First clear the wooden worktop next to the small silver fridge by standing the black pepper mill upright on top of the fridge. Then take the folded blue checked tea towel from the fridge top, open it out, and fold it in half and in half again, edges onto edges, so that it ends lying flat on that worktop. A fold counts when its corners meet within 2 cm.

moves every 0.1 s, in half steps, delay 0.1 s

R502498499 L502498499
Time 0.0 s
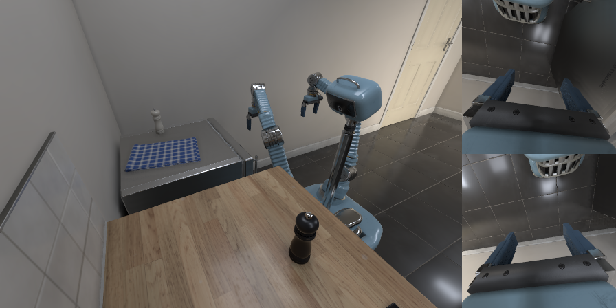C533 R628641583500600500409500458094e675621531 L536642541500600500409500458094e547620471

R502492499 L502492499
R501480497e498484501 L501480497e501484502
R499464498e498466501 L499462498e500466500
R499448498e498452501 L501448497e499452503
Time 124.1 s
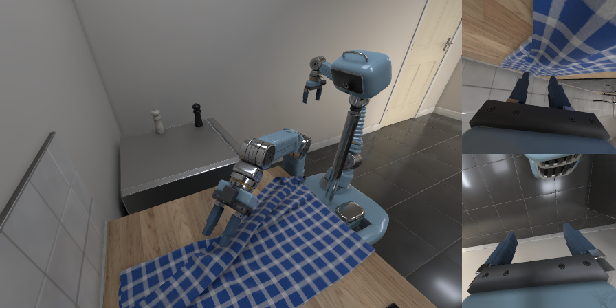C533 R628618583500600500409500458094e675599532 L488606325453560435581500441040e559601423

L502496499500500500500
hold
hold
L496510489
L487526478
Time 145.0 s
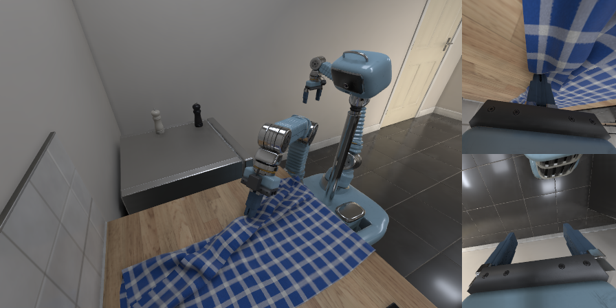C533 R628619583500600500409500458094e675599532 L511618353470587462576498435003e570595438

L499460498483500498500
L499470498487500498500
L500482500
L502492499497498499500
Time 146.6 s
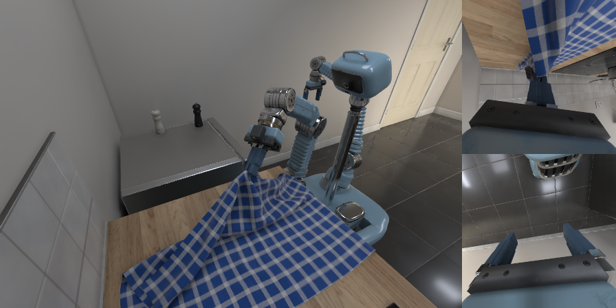C533 R628619583500600500409500458094e675599532 L511583364456560433571478433003e583593450

L471498590499522498500
L469530590510520494500
L469552583519518489500
L471566570523516484500
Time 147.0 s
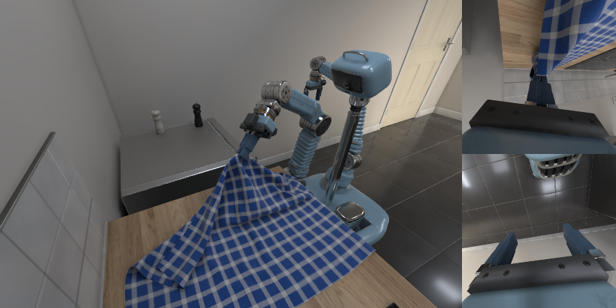C533 R628619583500600500409500458094e675599532 L506585379450562440562478425003e587594454

L475574561527516479500
L480578549528512477500
L484578537529510474500
L487576529528508472500e463496484
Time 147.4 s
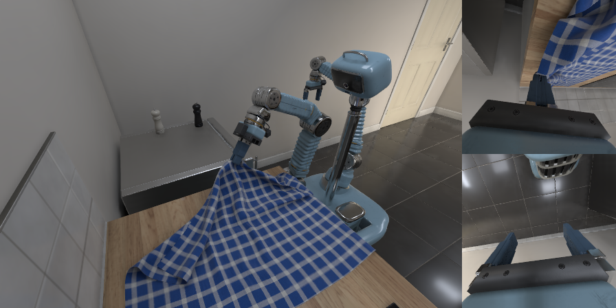C533 R628619583500600500409500458094e675599532 L501600391455577456552483417003e587594453

L488570523528506472500
L493556516522504478500
L495538512517504486500
L499518505509502492500
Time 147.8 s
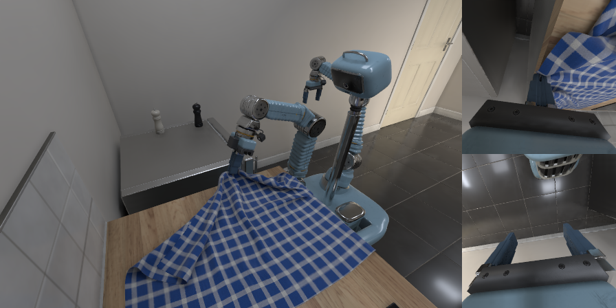C533 R628619583500600500409500458094e675599532 L499613395467590472547490412003e580593449

hold
L502498499
hold
hold
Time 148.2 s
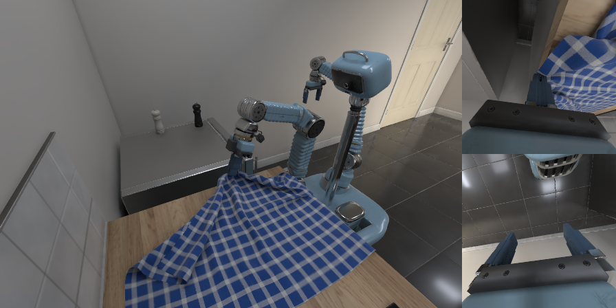C533 R628619583500600500409500458094e675599532 L498614396469591474546490412003e579593449

L499504503500500500515
L497508506500500500533
L496504509
L496494509
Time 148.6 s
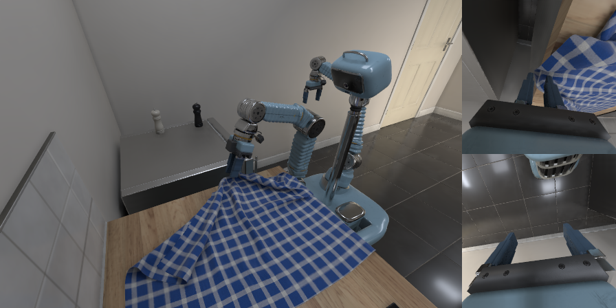C533 R628619583500600500409500458094e675599532 L498616397469591474546490412031e579593449

L498484508
L499474505
L498462501
L496452493499498503500
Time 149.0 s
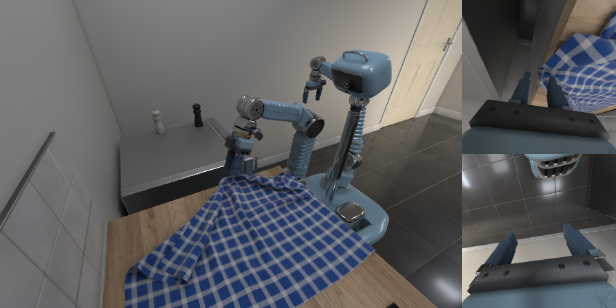C533 R628619583500600500409500458094e675599532 L497612398469591474546490412036e579593449

L485444467495494507500
L473444437491488512500
L461464409489482518500
L454486393487478521500
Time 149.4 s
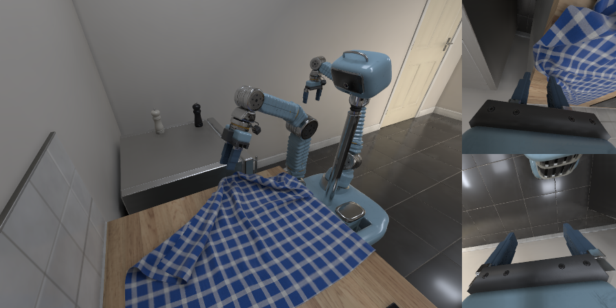C533 R628619583500600500409500458094e675599532 L494603391466589469551490415036e571593447

L451500383486476524500
L450502381485476525500
L450502381485476525500
L451502383482476524500
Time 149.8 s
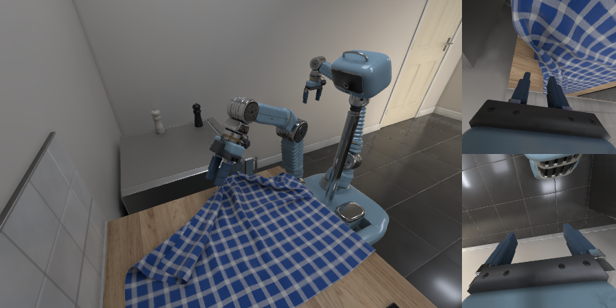C533 R628619583500600500409500458094e675599532 L484603370459580456565492424036e561595443

L450502381482476524500
L452502382485476525500
L455500387485476525500
L459500394485478522500
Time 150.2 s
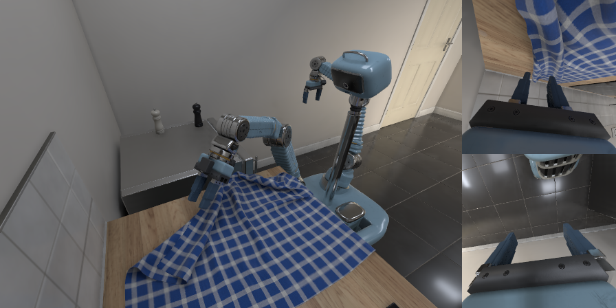C533 R628619583500600500409500458094e675599532 L474604348455568442577496436036e546599439

L470498416487482517500
L480498438491488512500
L492496466
L498496485
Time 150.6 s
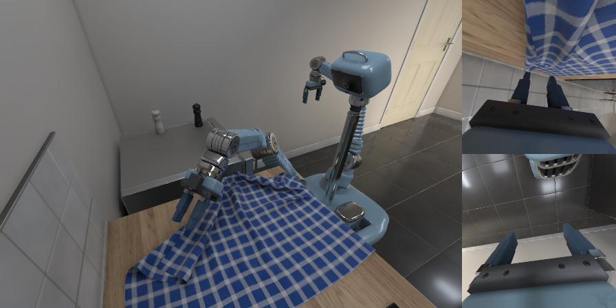C533 R628618583500600500409500458094e675599532 L468604334456560433583499444036e532608432

L501496495499500503500
L502496499
hold
hold
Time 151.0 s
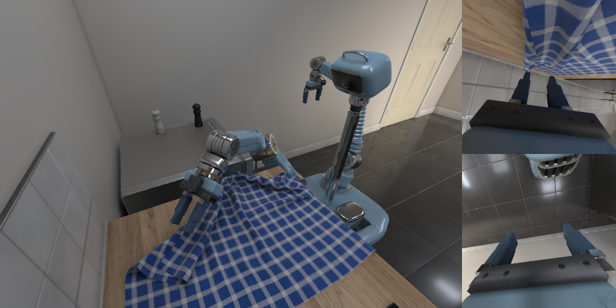C533 R628618583500600500409500458094e675599532 L468604333455559433583500444036e531609431

L501512490500498500497
L498530480
L496548472500496500500
L497554474
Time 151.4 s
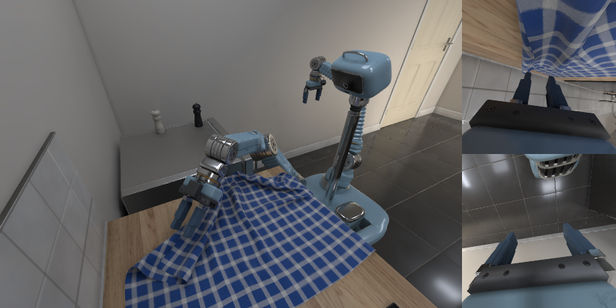C533 R628619583500600500409500458094e675599532 L467608330456559432584500445033e531609431

L499546482
L500532493
L502516499
L503506501500500500497
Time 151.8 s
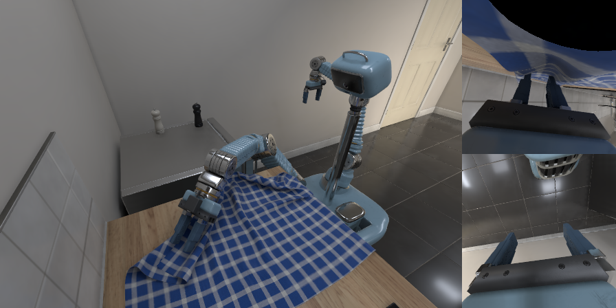C533 R628618583500600500409500458094e675599532 L467617327456559432584500446033e530609432

hold
L502498499
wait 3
L507498496500500500490
L509498492500500500490
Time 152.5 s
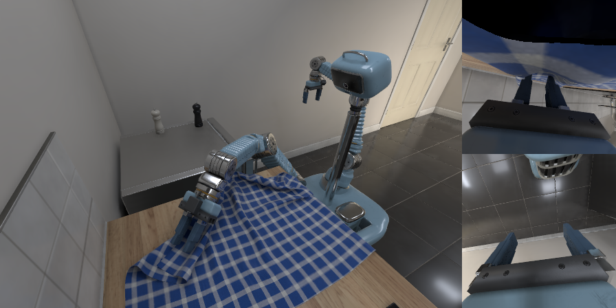C533 R628619583500600500409500458094e675599532 L467617328456558432584500446030e530609433

L514498492500500500490
L516498491500500500490
L516498491500500500490
L513498490500500500490
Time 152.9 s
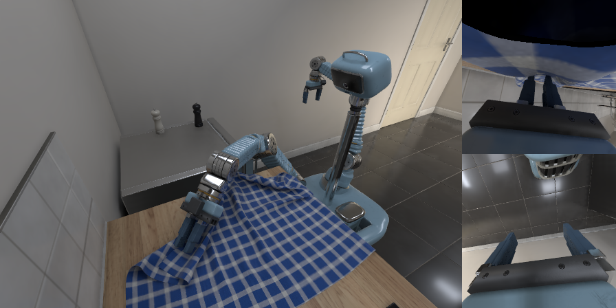C533 R628619583500600500409500458094e675599532 L468617326456558432584500446019e531608433

L509498495500500500495
L506496499
L503488501499500505500
L501478502494502510500
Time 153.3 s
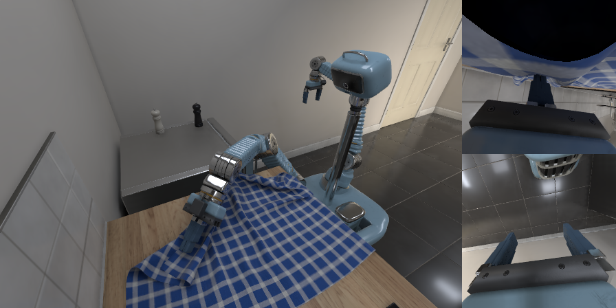C533 R628619583500600500409500458094e675599532 L470617325456558432584500446000e531608432

L501466502490506519500
L500458504486506524500
L501460502488506523500
L499468503491504517500
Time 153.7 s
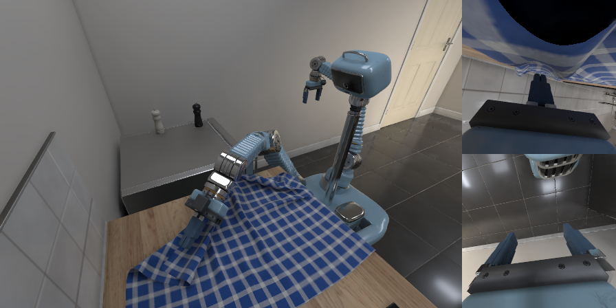C533 R628618583500600500409500458094e675599532 L470612326448549430582506444000e536605435

L500482500495502507500
hold
L503496501498500501500
hold
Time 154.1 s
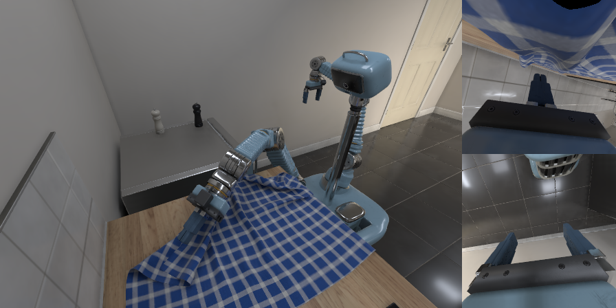C533 R628618583500600500409500458094e675599532 L469609326444543429581509442000e539603436

hold
hold
L503500498504500495510
L503504498507498489529
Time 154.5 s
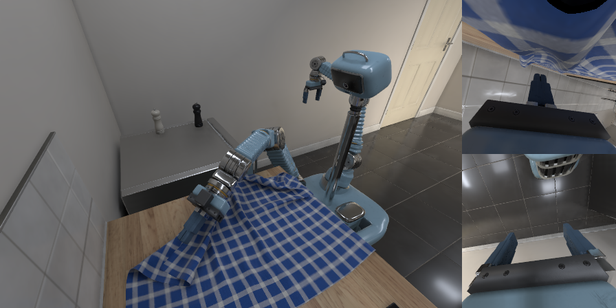C533 R628618583500600500409500458094e675599532 L469609326444542429581509442000e539603436

L504508495511496482500
L505512497512494477518
L505514497512494477500
L503516498509494483500
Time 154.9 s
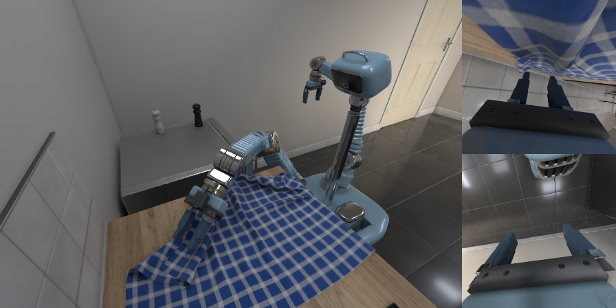C533 R628618583500600500409500458094e675599532 L470611326452554431583503444038e534606433

L503518498505496493500
L503520498
L504522500
L503522501
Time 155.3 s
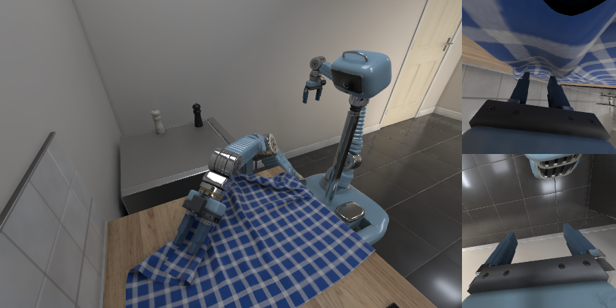C533 R628618583500600500409500458094e675599532 L470615326456558431584500446038e531609431

hold
L502502499
L502502499502500499500
hold
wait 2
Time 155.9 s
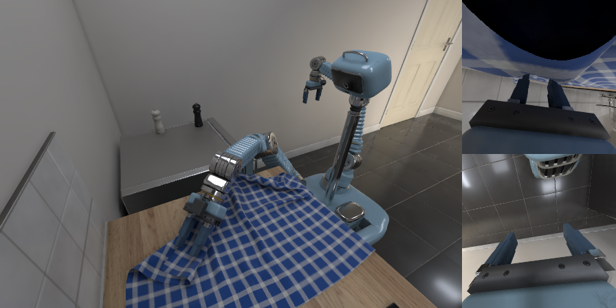C533 R628619583500600500409500458094e675599532 L470617326456558431584500446038e532608433

L498500501502500499490
L496500500502500499490
L493500504500500500490
L495500503500500500490
L493500504500500500490
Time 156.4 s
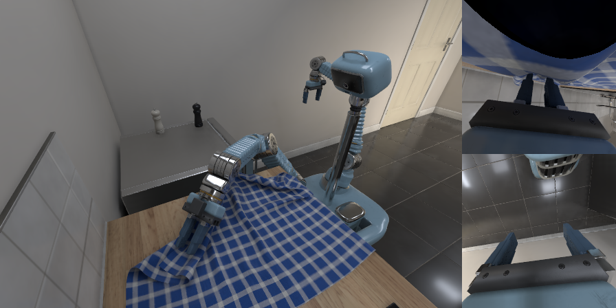C533 R628619583500600500409500458094e675599532 L469617326456558431584500446026e531608433

L495500503502500499491
L493500504502500499492
L496500505
L496500505500500500495
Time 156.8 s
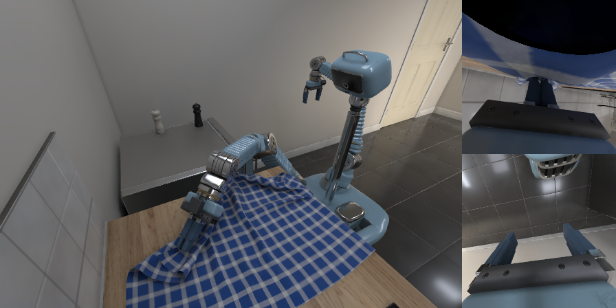C533 R628619583500600500409500458094e675599532 L468617327457558431585500447006e531608433

hold
L499490503499502505500
L499478503495506512500
L499460503491508521500
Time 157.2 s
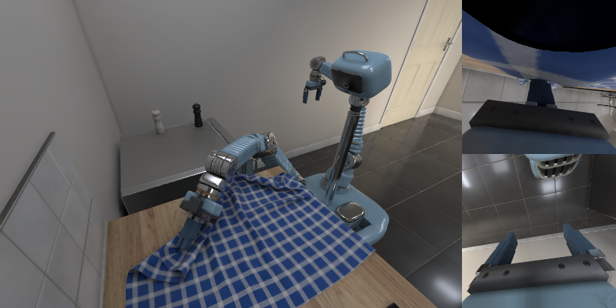C533 R628619583500600500409500458094e675599532 L467617327456558431584500446002e531608433

L499452503489508525500
L499454503489506525500
L499464503492506518500
L503478501494504510500
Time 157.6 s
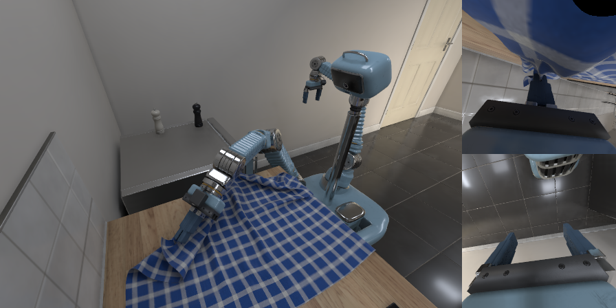C533 R628618583500600500409500458094e675599532 L467610328445546430581509442002e537604436

hold
hold
L501498502501500502500
hold
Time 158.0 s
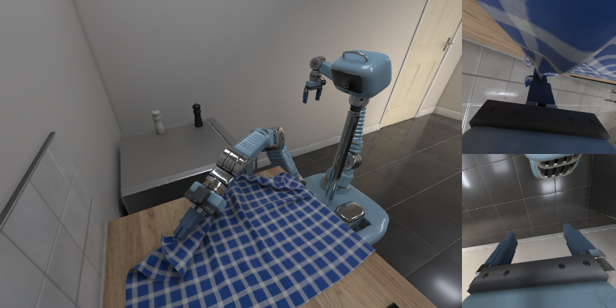C533 R628618583500600500409500458094e675599532 L467607328442542430580511441002e539603436

L502496499
hold
hold
hold
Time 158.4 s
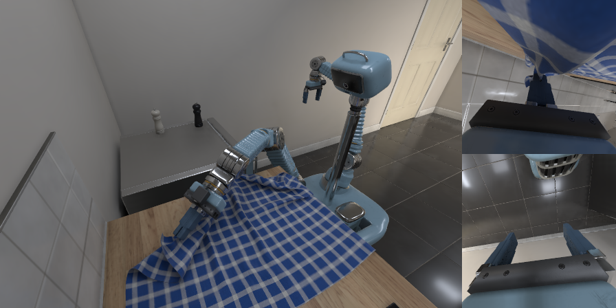C533 R628618583500600500409500458094e675599532 L467607328442542430580511441002e539603436

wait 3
L494484506495502503500
L483468510490504506500
L469448518481508511500
L458434524476510514500
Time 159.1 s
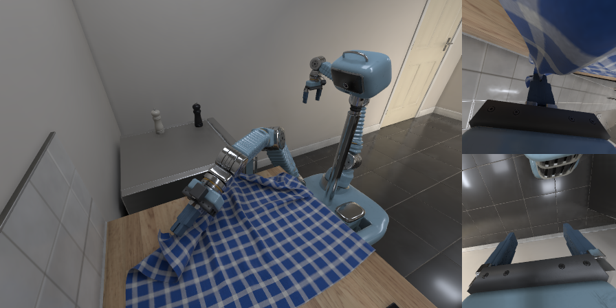C533 R628618583500600500409500458094e675599532 L464604330440537429578511439002e540602437

L453424534471512517500
L447422544468514516500
L443432561471518510500
L435450575476520502500
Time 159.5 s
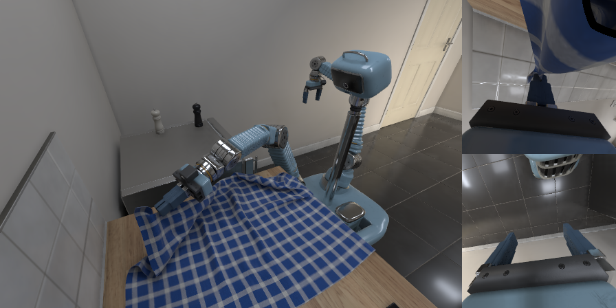C533 R628618583500600500409500458094e675599532 L453589338430516430571504430002e543600439

L435482586487522494500
L435514591498522485500
L443540589509520479500
L447558584515518475500
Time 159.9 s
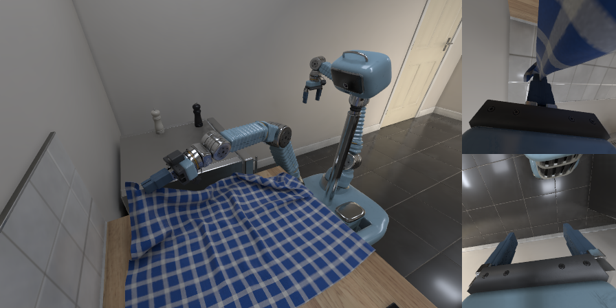C533 R628619583500600500409500458094e675599532 L442589353423517438562496422002e545600440

L457568573519516473500
L466570561521512472500
L472568548521510472500
L479562540520508475500
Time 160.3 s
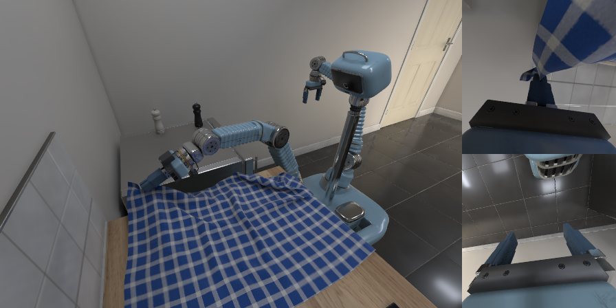C533 R628619583500600500409500458094e675599532 L433602366423538449554496416002e542600441

L485548530516506479500
L493530520513504486500
L497516511507502492500
hold
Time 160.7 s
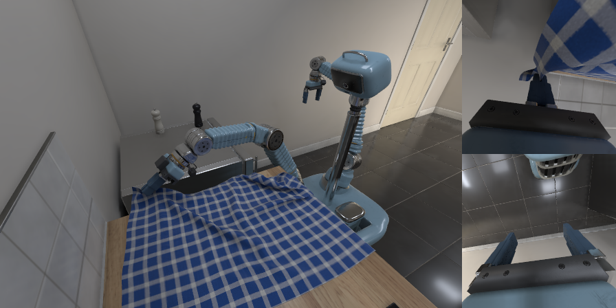C533 R628619583500600500409500458094e675599532 L430611372427552456550498414002e537603441

hold
hold
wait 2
L503494498
hold
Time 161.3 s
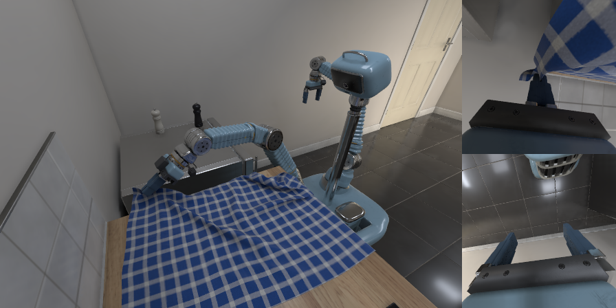C533 R628619583500600500409500458094e675599532 L430612372427553456550498414002e536603441

L503494498
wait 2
L501508502500500500518
L500516507500500500538
L499512510
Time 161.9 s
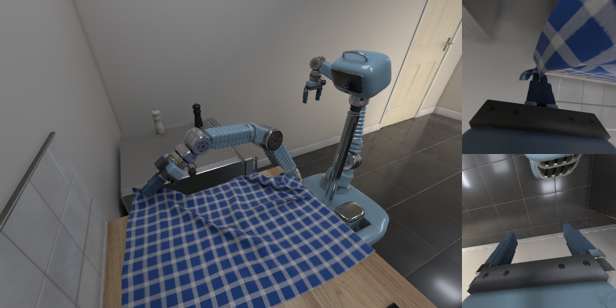C533 R628619583500600500409500458094e675599532 L430612372427553456550497414010e536603441

L500496507
L500476507
L502462508
L512454514
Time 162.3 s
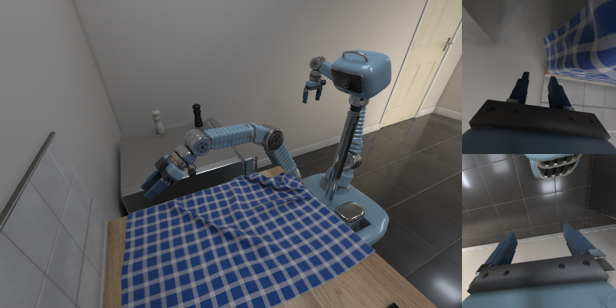C533 R628619583500600500409500458094e675599532 L429613374427553456550497414040e537603441

L526454522
L542442536
L558434545
L585450539505494497500e582470506
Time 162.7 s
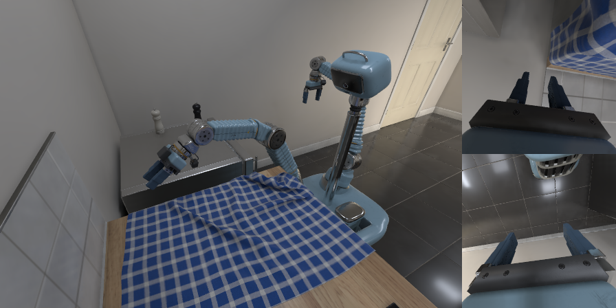C533 R628618583500600500409500458094e675599532 L433605378427553456550497414040e541601441

L608480527509488492503e598470510
L627500519512484489500e606472515
L629504520512484489500e602480517
L631504519512484489500e596486523
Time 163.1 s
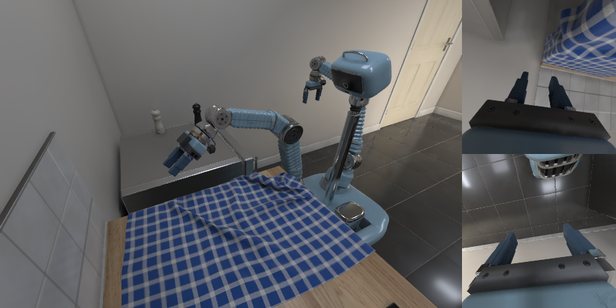C533 R628619583500600500409500458094e675599532 L451599384432557454556499417043e559595443

L631506519514484488500
L630506517514482488500
L630506517514482488503
L631506519514482488500
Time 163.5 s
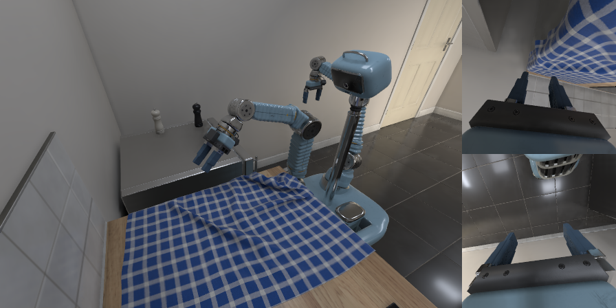C533 R628619583500600500409500458094e675599532 L476600388441565452564501423043e577593447

L631506519514484488504
L629506520514484488500
L629506520513484486505
L629506520513482486500
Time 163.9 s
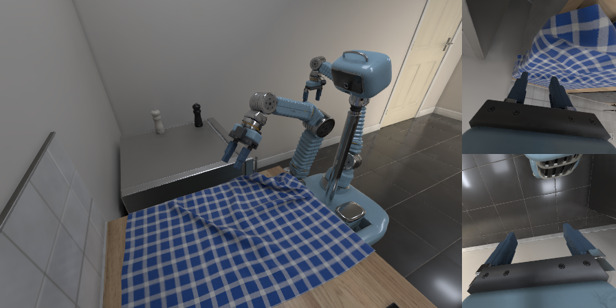C533 R628619583500600500409500458094e675599532 L501601392452573451572502431047e592595453

L628506518514482488500
L627506519514484488500e549518541
L617506518512486489500e531514554
L591504514510488490503e517510550
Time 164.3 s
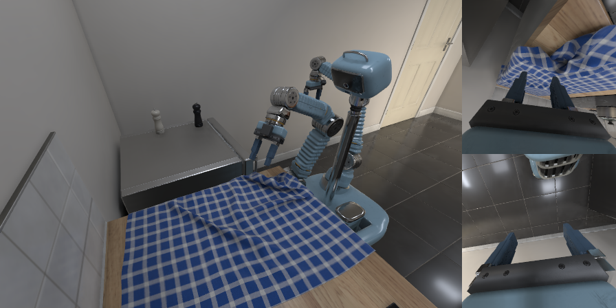C533 R628619583500600500409500458094e675599532 L525602396463580452580501439048e604598460

L565502509508490493500
L533500504
L514500501
hold
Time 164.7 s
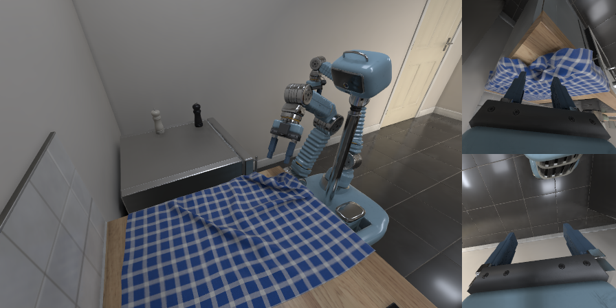C533 R628619583500600500409500458094e675599532 L539603399469583454583500445051e608600467

hold
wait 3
L498500497
hold
hold
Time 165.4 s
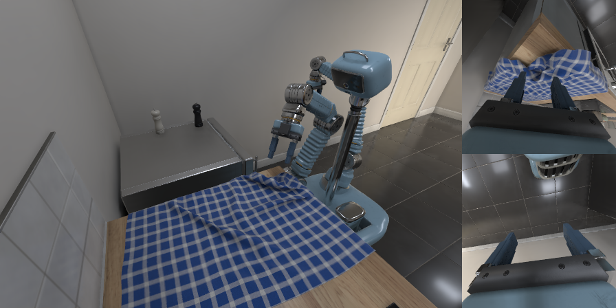C533 R628619583500600500409500458094e675599532 L539603399469583454583500445051e608600467

hold
L493508492502506499497e494498501
L488520486503512498500e494496497
L478534478504520495496e489494493
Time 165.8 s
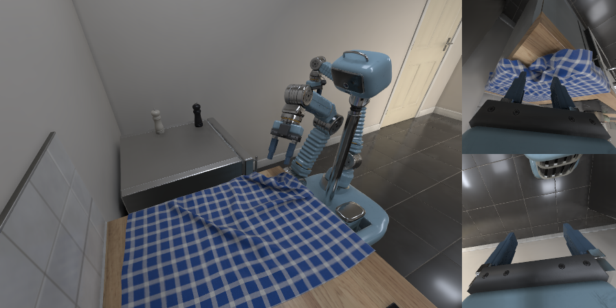C533 R628619583500600500409500458094e675599532 L538605398469584455582500443048e607600467

L472544472504524495496e491494484
L472548472504524495500e489496485
L478548478505520497500e491496492
L488540486502512499500e496498500
